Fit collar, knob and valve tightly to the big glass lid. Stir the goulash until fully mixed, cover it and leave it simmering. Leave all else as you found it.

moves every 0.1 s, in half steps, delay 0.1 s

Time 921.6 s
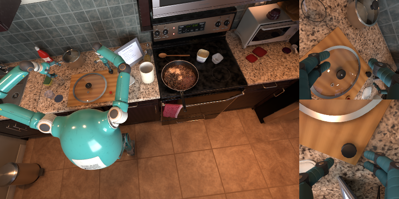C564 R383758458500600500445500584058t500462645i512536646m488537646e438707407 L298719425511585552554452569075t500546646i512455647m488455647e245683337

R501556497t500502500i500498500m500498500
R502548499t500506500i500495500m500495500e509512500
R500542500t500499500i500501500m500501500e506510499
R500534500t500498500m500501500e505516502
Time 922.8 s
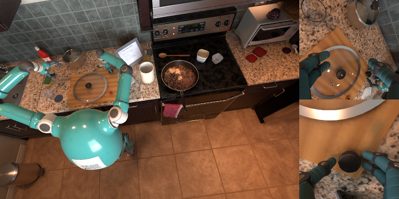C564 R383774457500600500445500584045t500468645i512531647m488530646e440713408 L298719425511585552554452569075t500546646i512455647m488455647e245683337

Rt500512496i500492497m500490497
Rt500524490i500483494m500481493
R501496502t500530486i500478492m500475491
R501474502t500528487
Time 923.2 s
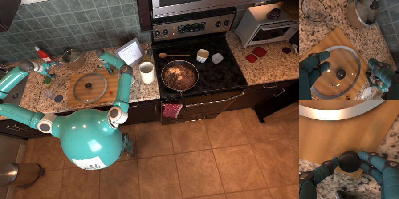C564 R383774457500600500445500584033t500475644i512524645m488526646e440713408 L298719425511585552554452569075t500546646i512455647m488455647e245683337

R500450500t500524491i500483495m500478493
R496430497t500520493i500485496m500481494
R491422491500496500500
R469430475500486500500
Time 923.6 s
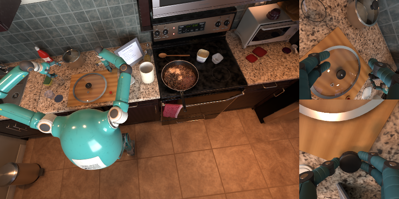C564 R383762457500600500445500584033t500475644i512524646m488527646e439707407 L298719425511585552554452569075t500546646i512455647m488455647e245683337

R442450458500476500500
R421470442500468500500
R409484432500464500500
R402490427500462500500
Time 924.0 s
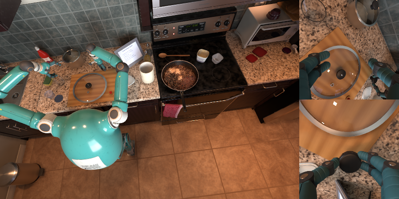C564 R369752447500600500430500571033t500475644i512523646m488526646e431703406 L298719425511585552554452569075t500546646i512455647m488455647e245683337

R402492427500460500500e436486495
R405492430500460500500
R410492434500464500500
R428496447498472501500
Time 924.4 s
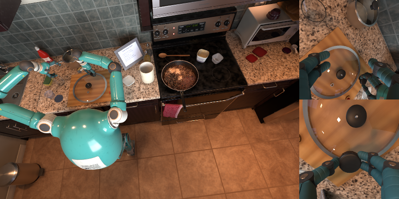C564 R351750433500600501414500551033t500475644i512523646m488526646e420700405 L298719425511585552554451568075t500546646i512455647m488455647e245683337

R449494463498480501500
R477496481
hold
R501500502501500502500
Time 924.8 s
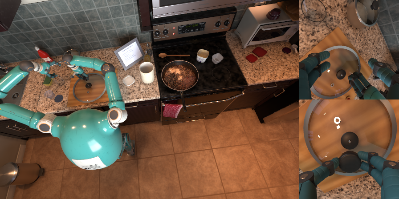C564 R339749424500600500407500536033t500475644i512523646m488526646e411700403 L298719425511585552554452569075t500546646i512455647m488455647e245683337

hold
hold
R495514487
R491530473
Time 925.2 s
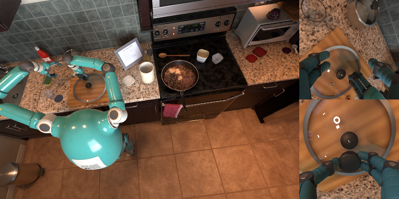C564 R339749424499600500407499536033t500475644i512523646m488526646e411700403 L298719425511585552554452569075t500546646i512455647m488455647e245683337

R491536473
R492536480
R494534488
R497528495
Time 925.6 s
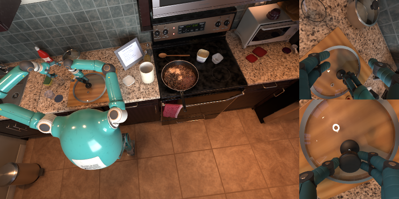C564 R337757419499600500407499536033t500475644i512523646m488526646e411703404 L298719425511585552554452569075t500546646i512455647m488455647e245683337

R499516498
hold
hold
hold
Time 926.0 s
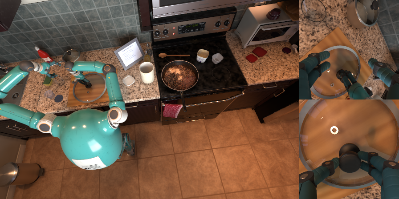C564 R337760418499600500407499536033t500475644i512523646m488526646e411705405 L298719425511585552554452569075t500546646i512455647m488455647e245683337

R501502502
R501506502
R501510502
R500510500
R500510500
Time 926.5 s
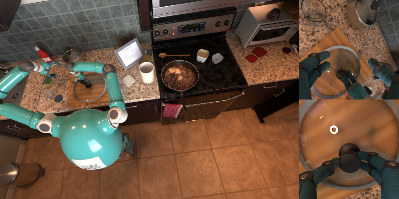C564 R337762418499600500407499537033t500475644i512523646m488526646e411706405 L298719425511585552554452569075t500546646i512455647m488455647e245683337

R500510500
R502510499t500522492m500479493
Rt500525490i500482494m500477492
R500500500t500528489i500480493m500474491
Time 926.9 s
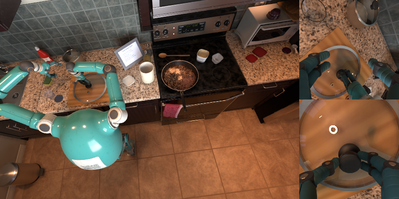C564 R337763418499600501407499537033t500475644i512523646m488526646e412706405 L298719425511585552554451569075t500546646i512455647m488455647e245683337

hold
hold
hold
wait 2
R500500500500548500500t500522492i500485495m500479493
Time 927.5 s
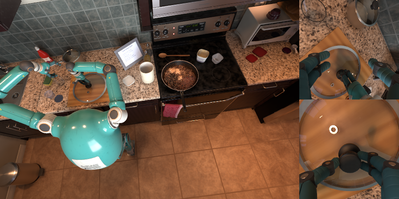C564 R337763418499600501407499537033t500475644i512523646m488526646e411706405 L298719425511585552554452569075t500546646i512455647m488455647e245683337

R499502498500598500500t500520493i500486496m500480494
R502502499500616500500t500522492i500485495m500479493
R504502498500616500500t500525490i500482494m500477492
R504502498500618500500t500527489i500480493m500474491e500484496
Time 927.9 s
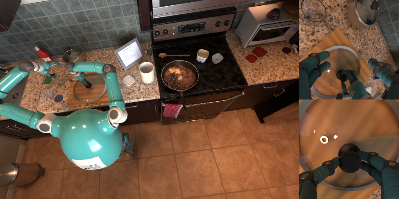C564 R336763418499600501442499581033t500475644i512523646m488527646e411705405 L298719425511585552554451569075t500546646i512455647m488455647e245683337

R502502499500618500500t500529487i500479492m500473490
R502502499500618500500
R504502498502618499500t500528488
R503502496500618500500e496478493
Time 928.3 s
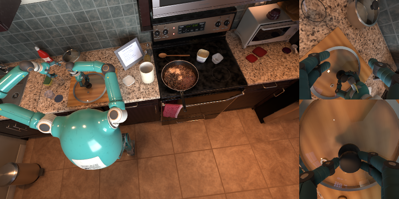C564 R336763418500600500525500597033t500475644i512523646m488527646e411702404 L298719425511585552554451569075t500546646i512455647m488455647e245683337

R503502496500618500500
R501502497500618500500
R501502497500618500500
R500502496502618499500
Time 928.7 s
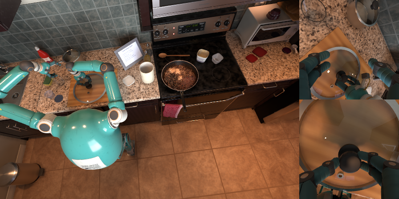C564 R337763418500600500591500542033t500475644i512523646m488527646e410697402 L298719425511585552554452569075t500546646i512455647m488455647e245683337

R497502495502618499500e494476488
R497502495500618500500
R498502496500618500500
R499502498502618499500
